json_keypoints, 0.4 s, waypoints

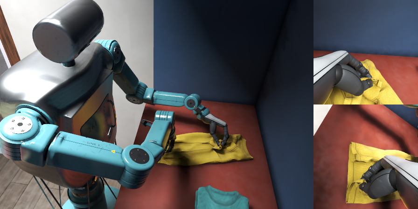R 347 133 32, -12 -36 -93, 28 88 -38, 0, tips 16 46 121, 22 57 125, 4 53 123. L 573 250 47, 28 -70 -66, -93 -37 0, 0, tips 14 -42 122, 20 -55 124, 5 -54 124. Base. Camera 531 -565 886, -23 74 -63, 95 31 1
{"right": {"points": [360.7, 176.0, 142.8, 343.7, 124.3, 35.4, 349.4, 141.9, 27.9], "thumb": [15.7, 46.3, 121.1], "index": [21.6, 56.6, 125.1], "middle": [3.8, 53.0, 123.4]}, "left": {"points": [538.8, 334.4, 125.4, 563.4, 246.6, 46.8, 582.0, 254.0, 46.8], "thumb": [14.4, -41.9, 122.1], "index": [20.4, -55.3, 124.4], "middle": [4.6, -54.0, 123.7]}, "base": [0.0, 0.0, 0.000]}

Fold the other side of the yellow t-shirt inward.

{"right": {"points": [358.9, 176.8, 142.4, 343.6, 128.2, 33.2, 350.0, 148.2, 25.7], "thumb": [15.3, 34.1, 124.2], "index": [20.8, 59.7, 125.1], "middle": [3.9, 61.0, 125.4]}, "left": {"points": [536.9, 340.3, 117.1, 560.5, 250.8, 40.0, 582.1, 259.5, 40.0], "thumb": [15.0, -33.7, 124.3], "index": [21.2, -60.5, 125.5], "middle": [4.5, -61.1, 125.8]}, "base": [-0.1, 0.0, 0.000]}
